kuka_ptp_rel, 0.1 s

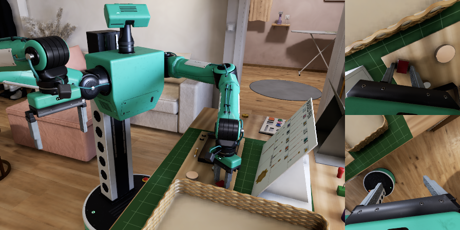R joints 1 112 13 103 115 -98 17, 445 -532 304, 0 0 -100, 0 -100 0, 110. L joints 94 -3 -108 58 103 -77 -44, 672 -93 30, -1 0 -100, -97 23 1, 40. Torso joints 537. Base. Camera 1054 -788 624, -61 68 -40, 74 67 1

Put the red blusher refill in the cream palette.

L: PTP_REL {A1 -0.08, A2 0.02, A3 -0.08, A4 0.08, A5 -0.21, A6 0.22, A7 0.11}
